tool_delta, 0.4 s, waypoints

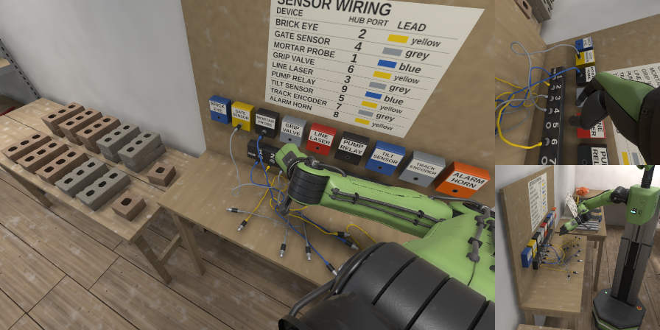R 142 478 459, 48 73 49, -56 -18 81, 14, tips 15 26 124, 15 67 126, 7 44 74, -10 40 66. Base. Head -34 46. Camera 1554, 0 72 70, 100 0 0

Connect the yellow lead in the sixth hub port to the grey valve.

R500500500500500500501t500500500i500500500m500500500r500500500 B500500493
